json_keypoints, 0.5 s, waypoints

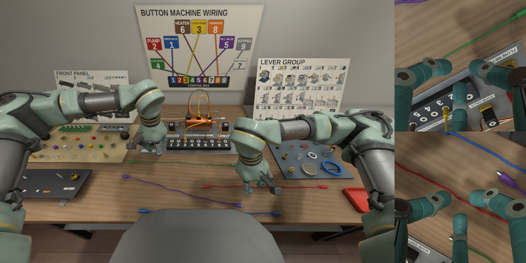R 338 -189 92, -3 -29 -96, 11 95 -29, 24, tips 0 -20 146, 18 10 147, -17 10 147. L 465 164 125, 7 12 -99, -2 99 11, 24, tips 0 20 146, 17 -10 147, -17 -10 146. Base. Head 0 42. Camera 109 0 547, 73 0 -68, 0 -100 0
{"right": {"points": [341.8, -154.5, 206.3, 335.2, -210.2, 98.0, 340.1, -168.3, 85.1], "thumb": [0.0, -20.0, 146.2], "index": [17.8, 9.9, 146.6], "middle": [-17.1, 9.8, 147.1]}, "left": {"points": [456.9, 150.0, 243.5, 464.4, 185.4, 127.0, 465.1, 142.2, 122.1], "thumb": [0.0, 20.1, 146.3], "index": [16.8, -9.8, 146.7], "middle": [-16.8, -10.3, 146.3]}, "base": [0.0, 0.0, 0.000], "head": [0.001, 0.741]}

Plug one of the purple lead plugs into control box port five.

{"right": {"points": [321.1, -103.0, 186.6, 312.0, -158.4, 78.3, 318.7, -116.8, 65.4], "thumb": [0.0, -20.7, 146.8], "index": [17.9, 9.9, 146.6], "middle": [-17.5, 10.2, 147.0]}, "left": {"points": [410.1, 245.9, 212.3, 422.3, 299.4, 103.5, 413.6, 258.9, 91.1], "thumb": [0.0, 19.4, 146.9], "index": [16.1, -9.9, 146.2], "middle": [-16.9, -10.3, 146.4]}, "base": [0.0, 0.2, 0.000]}
